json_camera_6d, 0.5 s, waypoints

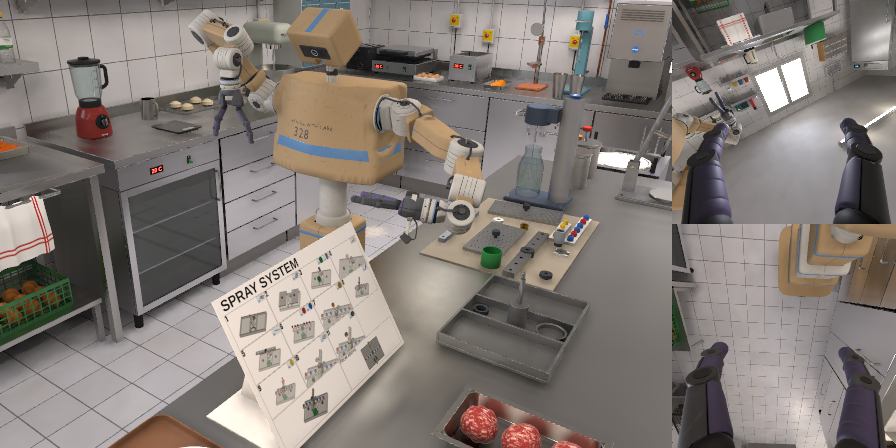R -325 -279 1843, -1 92 40, 83 23 -50, 126, tips 0 -74 146, 0 74 147. L 62 -65 1401, -96 -21 16, -19 12 -97, 126, tips 0 75 146, 0 -74 147. Base. Camera 774, 1 -92 -40
{"right": {"position": [-0.325, -0.279, 1.843], "rotation": [0.551, -0.330, 0.767, 0.835, 0.228, -0.501], "gripper": 0.126, "thumb": [0.000, -0.074, 0.146], "index": [0.000, 0.074, 0.147]}, "left": {"position": [0.062, -0.065, 1.401], "rotation": [-0.187, 0.970, 0.156, -0.190, 0.120, -0.974], "gripper": 0.126, "thumb": [0.000, 0.075, 0.146], "index": [0.000, -0.074, 0.147]}, "base": [0.000, 0.000, 0.000]}

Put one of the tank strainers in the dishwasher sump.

{"right": {"position": [-0.325, -0.280, 1.844], "rotation": [0.551, -0.329, 0.767, 0.834, 0.228, -0.502], "gripper": 0.126, "thumb": [0.000, -0.074, 0.146], "index": [0.000, 0.074, 0.147]}, "left": {"position": [0.316, -0.091, 1.359], "rotation": [0.076, 0.948, 0.309, 0.240, 0.284, -0.928], "gripper": 0.126, "thumb": [0.000, 0.075, 0.146], "index": [0.000, -0.074, 0.147]}, "base": [0.000, 0.000, 0.000]}
